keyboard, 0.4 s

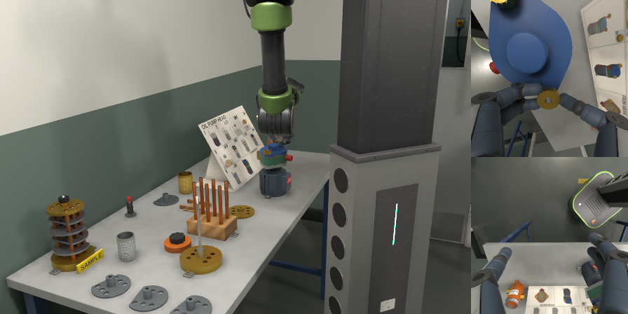R 474 393 1646, 0 100 0, -34 0 -94, 120, tips 0 -69 145, 12 68 147, -12 68 146. L 155 466 1613, 1 100 1, -63 0 78, 21, tips 0 20 128, 12 -18 130, -12 -18 130. Base. Camera 646, -1 30 95, 100 3 0

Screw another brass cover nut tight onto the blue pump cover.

L> d4 r5 s4 k1 z2 thumb 0 6 2 index 0 -6 2 middle 0 -4 1
